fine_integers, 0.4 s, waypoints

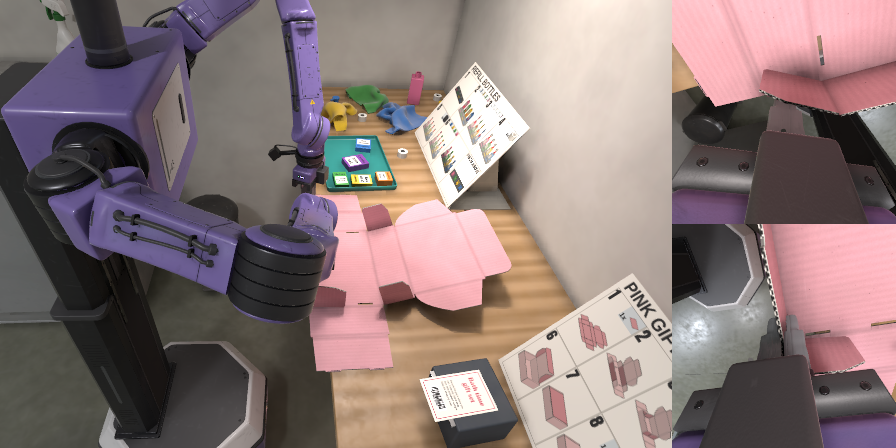R 375 -76 899, -1 13 -99, 100 4 0, 7. L 378 182 911, 0 -3 -100, -42 -91 3, 0. Base. Camera 341 -711 1632, 10 74 -66, 100 -6 7
37461,-7626,89900,-21109,-21967,-1320,702,37786,18159,91077,30391,-6716,137,0,0,0,0

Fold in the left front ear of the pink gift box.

37418,-7590,89903,-21023,-22042,-1269,0,41758,11484,91061,27931,-12072,735,12,13,0,3
